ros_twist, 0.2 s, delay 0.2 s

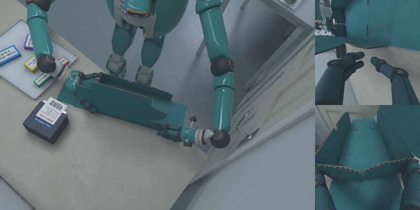R 505 1 883, -7 86 -50, 100 9 1, 126, tips 0 -93 134, 12 78 143, -12 77 145. L 567 308 901, 5 -82 -57, -4 56 -82, 13, tips 0 15 145, 12 -15 147, -12 -15 147. Base. Camera 992 248 1963, -45 0 -89, -34 93 17

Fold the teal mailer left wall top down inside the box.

right_twist: {linear: {x: 0.000, y: 0.000, z: 0.000}, angular: {x: 0.00, y: 0.00, z: 0.00}}
right_gripper: {position: 0.126}
right_thumb: {thumb_x: 0.000, thumb_y: -0.038, thumb_z: -0.014}
right_index: {index_x: 0.000, index_y: 0.031, index_z: -0.007}
right_middle: {middle_x: 0.000, middle_y: 0.031, middle_z: -0.008}
left_twist: {linear: {x: -0.089, y: 0.003, z: -0.002}, angular: {x: -0.03, y: -0.01, z: 0.27}}
left_gripper: {position: 0.013}
left_thumb: {thumb_x: 0.000, thumb_y: 0.000, thumb_z: 0.000}
left_index: {index_x: 0.000, index_y: 0.000, index_z: 0.000}
left_middle: {middle_x: 0.000, middle_y: 0.000, middle_z: 0.000}
cmd_vel: {linear: {x: 0.000, y: 0.000}, angular: {z: 0.00}}
